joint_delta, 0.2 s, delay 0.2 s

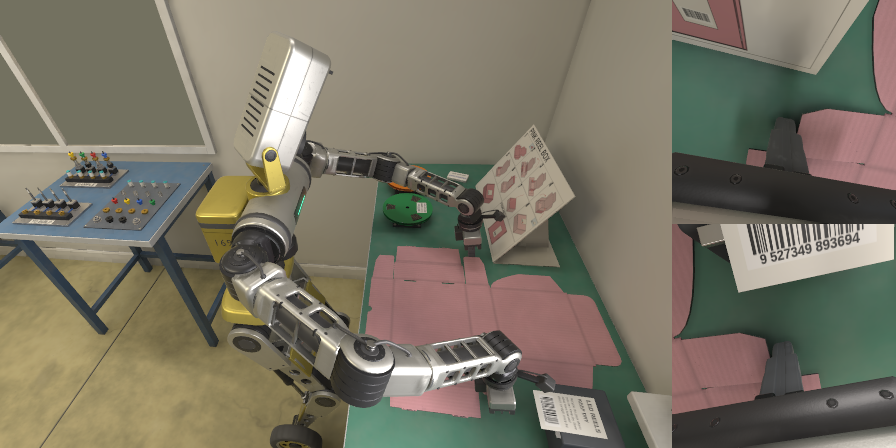R joints 89 39 -114 70 -88 59 -147, 571 -284 15, 17 0 -98, -2 -100 0, 0. L joints 66 26 -71 66 62 -80 36, 583 177 15, 17 -1 -98, -3 -100 1, 0. Torso joints 406. Base. Camera 332 -671 858, -15 75 -64, 99 13 -8

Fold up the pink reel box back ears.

R511530559519578512463500 L505511558529564495500501 B500500500
